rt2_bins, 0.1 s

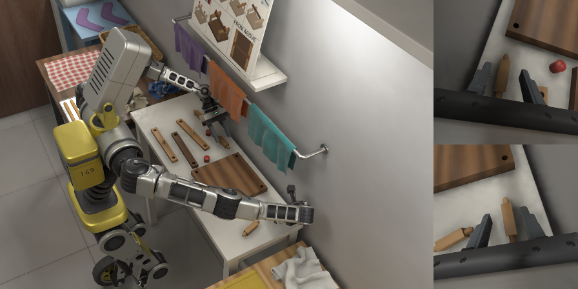R 518 -374 37, 3 71 -70, 100 -4 0, 50. L 538 62 41, 6 -70 -71, -100 -9 0, 50. Base. Camera -246 -1232 1485, 36 61 -70, 87 -49 1

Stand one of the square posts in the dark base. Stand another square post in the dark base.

0 128 128 125 128 128 128 138 128 128 124 128 128 128 140 128 128 128
